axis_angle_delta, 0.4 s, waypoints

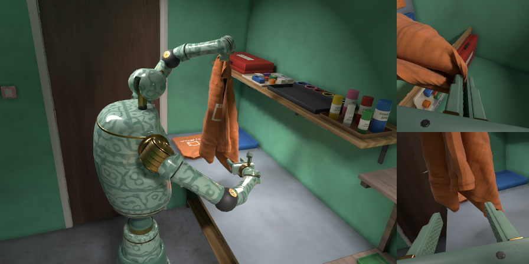R 515 31 315, 8 99 -13, 100 -8 1, 64. L 515 274 833, 40 86 -32, 13 29 95, 4. Base. Camera -181 -1191 1107, 33 85 -42, 94 -34 5

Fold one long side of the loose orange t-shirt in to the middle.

right position: -1.2 3.8 -0.3; rotation: 0.14 -0.02 -0.99 10.0; gripper: 6.9
left position: 0.0 0.0 0.0; rotation: 0.53 -0.85 -0.02 0.1; gripper: 0.5
base: 0.0 0.0 0.0
